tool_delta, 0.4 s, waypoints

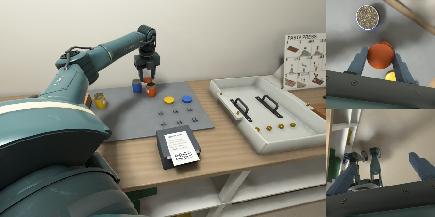R 453 57 -24, 0 100 0, 71 0 -70, 110. L -79 344 669, -7 98 17, 90 -1 44, 51. Base. Head 45 39. Camera 457, 0 63 78, 100 0 0

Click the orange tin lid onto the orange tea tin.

R500500500 L493516502500500500489 B500500500
